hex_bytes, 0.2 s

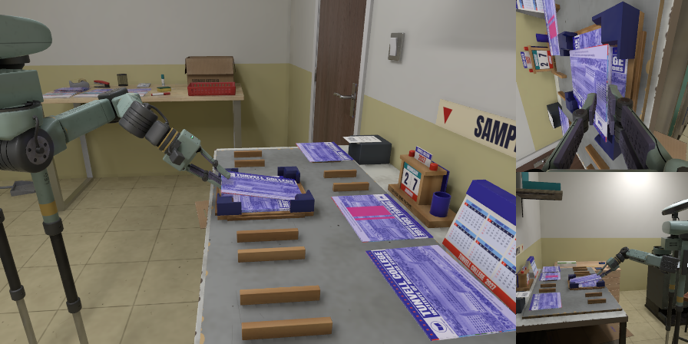R -97 340 846, 77 63 6, -63 77 -6, 16. Base. Camera 1275, 0 36 93, 100 0 0

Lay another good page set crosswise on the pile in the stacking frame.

7FE88884278C8057FCDDD800800800
